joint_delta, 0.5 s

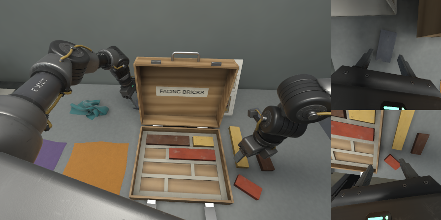R joints 98 28 -111 125 -72 -4 149, 415 -189 181, 0 0 -100, 60 -80 0, 74. L joints 81 28 -123 45 -49 34 28, 636 349 55, -1 -29 -96, -100 2 0, 69. Torso joints 860. Base. Head 17 52. Camera 123 22 709, 59 18 -78, 30 -96 0

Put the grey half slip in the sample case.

L483487501478509502503497 B500500500 E499500
